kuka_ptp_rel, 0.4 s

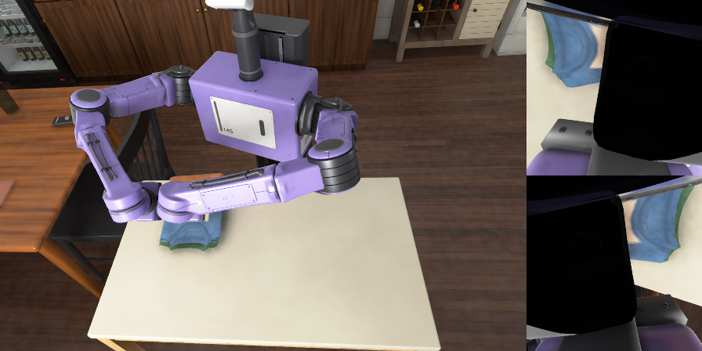R joints 109 25 74 88 9 -146 9, 412 -114 139, -55 -22 -81, 74 31 -59, 7. L joints 117 21 67 95 0 -96 20, 369 -10 139, -55 -22 -81, -75 -30 59, 6. Torso joints 602. Base. Camera 776 441 894, -55 -34 -76, -43 90 -9

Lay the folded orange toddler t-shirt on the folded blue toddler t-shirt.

R: PTP_REL {A1 0.06, A2 -6.08, A3 -6.71, A4 -7.60, A5 5.04, A6 -1.61, A7 -3.55}
R: GRIP(0.0)
L: PTP_REL {A1 -4.41, A2 -0.49, A3 -0.86, A4 -4.46, A5 2.81, A6 -2.86, A7 -2.64}
L: GRIP(0.1)
